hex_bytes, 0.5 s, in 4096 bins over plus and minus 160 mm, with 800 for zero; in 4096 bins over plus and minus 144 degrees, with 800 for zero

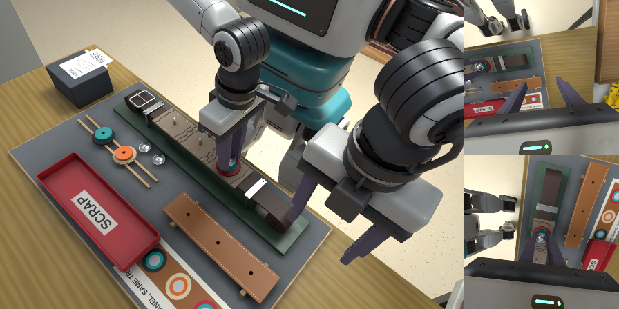R 30 498 369, 0 100 0, -64 0 -77, 26. L 156 401 173, 0 100 0, 74 0 -67, 78. Base. Camera 602, 6 79 60, 100 -7 0

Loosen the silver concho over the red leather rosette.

8008008008018034D4D9180080080080080080063E800800800
